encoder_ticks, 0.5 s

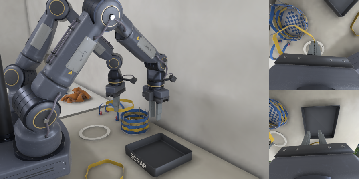R joints -11 37 -7 92 -20 54 10, 506 -181 171, 0 0 -100, 12 -99 0, 27. L joints -39 44 -17 101 -9 45 -20, 431 24 147, 0 0 -100, -80 -60 0, 0. Torso joints 561. Base. Camera -23 -924 576, 48 82 -31, 86 -51 -1
1920,2473,1966,3097,1826,2661,2166,27,1603,2551,1857,3199,1945,2561,1818,0,561,0,0,2048

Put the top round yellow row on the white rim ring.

1920,2474,1966,3096,1826,2661,2166,27,1550,2536,1825,3451,1928,2337,1876,0,561,0,0,2048
